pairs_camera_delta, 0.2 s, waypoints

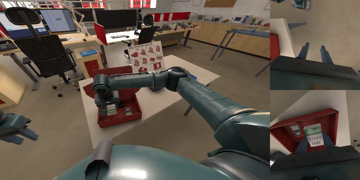R -137 100 519, -4 59 81, -97 18 -17, 50. L -420 189 349, 0 73 68, -96 19 -20, 40. Base. Head -16 43. Camera 547, 0 -73 -68

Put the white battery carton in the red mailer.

R: position x=-12 y=+15 z=+19 rotation rx=+0.8 ry=-0.5 rz=+0.3 grip=-2 | L: position x=+0 y=+0 z=+0 | head pan=+0.1 tilt=+0.0
